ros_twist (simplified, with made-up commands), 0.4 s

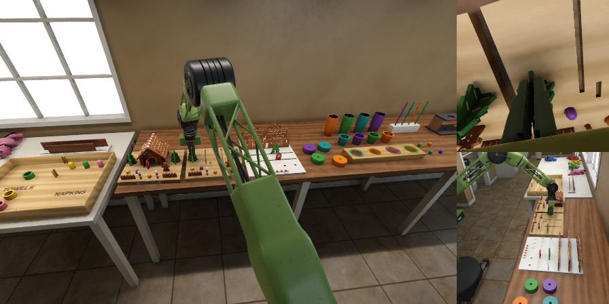R 973 285 36, 0 0 -100, 0 -100 0, 6. Base. Camera 27 185 757, 80 -9 -60, -11 -99 0

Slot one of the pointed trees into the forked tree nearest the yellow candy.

twist: {linear: {x: 0.000, y: 0.000, z: -0.004}, angular: {x: 0.00, y: 0.00, z: 0.00}}
gripper: {position: 0.000}
cmd_vel: {linear: {x: 0.000, y: 0.000}, angular: {z: 0.000}}
